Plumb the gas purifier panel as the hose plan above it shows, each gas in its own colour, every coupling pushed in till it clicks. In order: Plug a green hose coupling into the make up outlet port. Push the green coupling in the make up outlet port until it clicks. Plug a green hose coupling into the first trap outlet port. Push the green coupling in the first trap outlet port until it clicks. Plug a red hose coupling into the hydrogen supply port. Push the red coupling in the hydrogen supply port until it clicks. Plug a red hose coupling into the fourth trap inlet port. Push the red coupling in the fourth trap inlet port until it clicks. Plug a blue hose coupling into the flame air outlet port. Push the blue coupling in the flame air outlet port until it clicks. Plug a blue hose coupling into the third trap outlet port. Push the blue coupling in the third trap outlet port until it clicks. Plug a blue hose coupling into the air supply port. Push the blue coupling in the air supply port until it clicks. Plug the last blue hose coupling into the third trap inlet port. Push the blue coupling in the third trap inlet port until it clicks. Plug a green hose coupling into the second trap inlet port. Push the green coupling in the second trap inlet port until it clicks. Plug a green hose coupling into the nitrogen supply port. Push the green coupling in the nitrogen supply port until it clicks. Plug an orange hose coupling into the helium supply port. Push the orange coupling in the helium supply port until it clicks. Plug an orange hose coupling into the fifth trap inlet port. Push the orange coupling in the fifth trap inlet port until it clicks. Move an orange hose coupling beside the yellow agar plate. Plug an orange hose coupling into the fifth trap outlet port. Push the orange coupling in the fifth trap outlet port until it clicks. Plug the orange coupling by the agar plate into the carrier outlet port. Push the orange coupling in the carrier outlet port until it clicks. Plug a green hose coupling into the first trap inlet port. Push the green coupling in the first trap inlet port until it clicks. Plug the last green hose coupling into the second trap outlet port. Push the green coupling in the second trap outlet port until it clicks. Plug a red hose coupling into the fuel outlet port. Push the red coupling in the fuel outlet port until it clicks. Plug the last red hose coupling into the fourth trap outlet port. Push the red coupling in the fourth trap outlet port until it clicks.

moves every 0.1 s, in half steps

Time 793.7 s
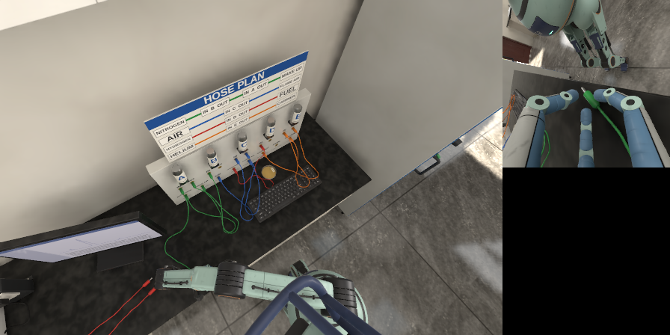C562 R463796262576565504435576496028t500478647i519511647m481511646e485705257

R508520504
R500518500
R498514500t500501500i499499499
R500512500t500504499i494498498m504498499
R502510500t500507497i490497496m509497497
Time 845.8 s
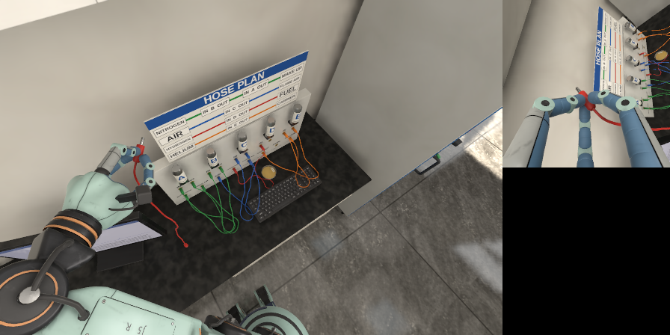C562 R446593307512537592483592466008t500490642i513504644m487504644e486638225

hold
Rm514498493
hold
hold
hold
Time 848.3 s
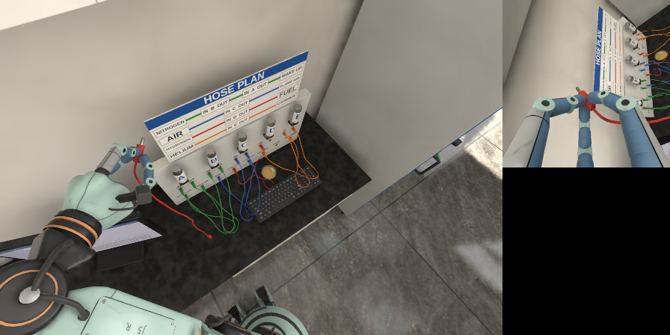C562 R446593307512537592483592466008t500490642i513504644m487504644e486638225

hold
hold
hold
hold
Ri487497494m513498494
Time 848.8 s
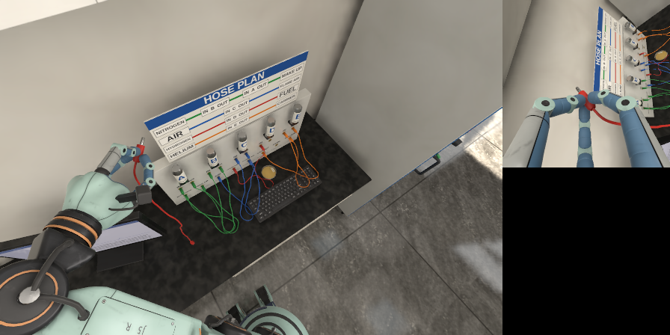C562 R446593307512537592483592466008t500490642i513504644m487504644e486638225

hold
hold
hold
hold
Ri487498493
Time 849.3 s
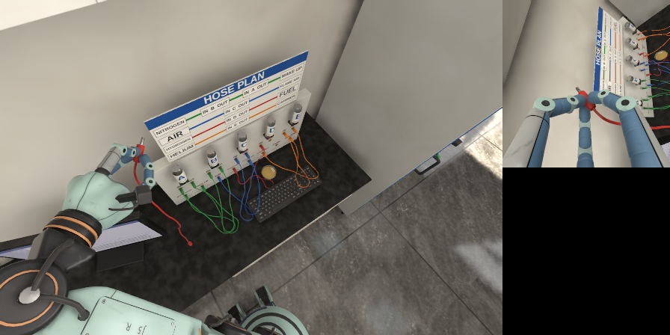C562 R446593307512537592483592466008t500490642i513504644m488504644e486638225

hold
hold
hold
hold
hold
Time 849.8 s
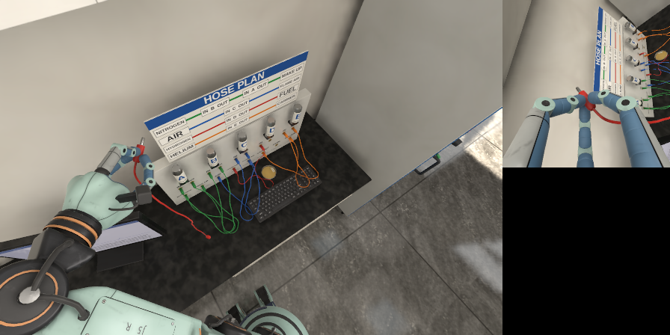C562 R446593307512537592483592466008t500490642i513504644m488504644e486638225

hold
hold
hold
hold
hold
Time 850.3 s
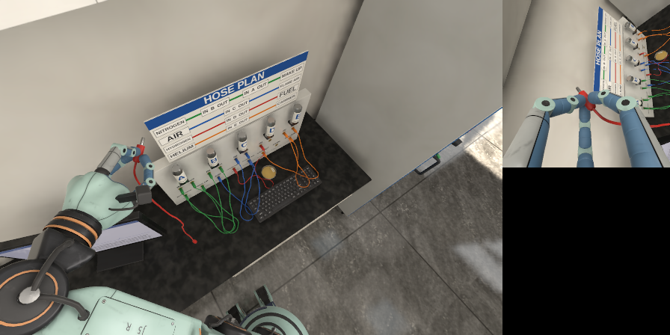C562 R446593307512537592483592466008t500490642i513504644m488504644e486638225

hold
Ri486499494m513498494
hold
hold
Rt500501499m514498493
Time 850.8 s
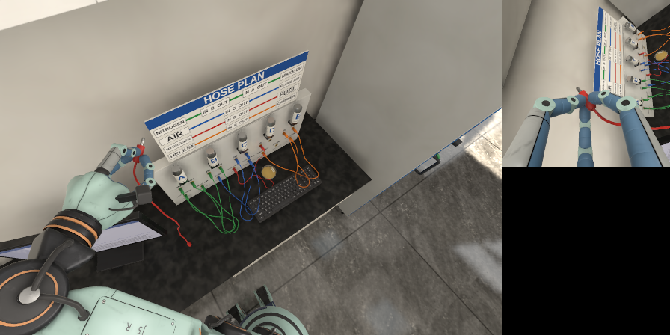C562 R446593307512537592483592466008t500491642i512505644m487505644e486638225

Ri486497493
hold
hold
Ri486498493
hold
